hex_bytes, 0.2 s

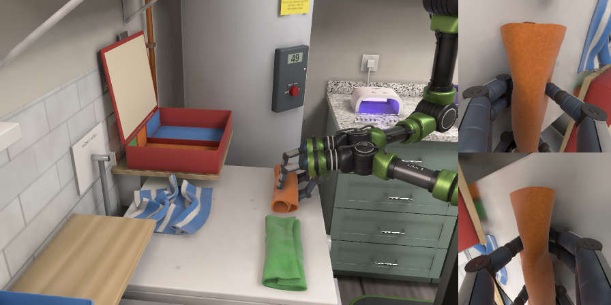R 189 594 1117, -66 74 9, 74 67 -10, 17, tips 0 -17 144, 12 16 145, -12 18 146. L 174 591 1014, -66 75 9, -74 -67 10, 25, tips 0 21 145, 12 -20 146, -12 -21 146. Base. Camera 628, 0 42 91, 100 -1 0

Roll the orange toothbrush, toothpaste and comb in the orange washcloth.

8098377FD800800800FA98008008008008008008008008007F67D07F5800800800EAB800800800800800800800800800800800800
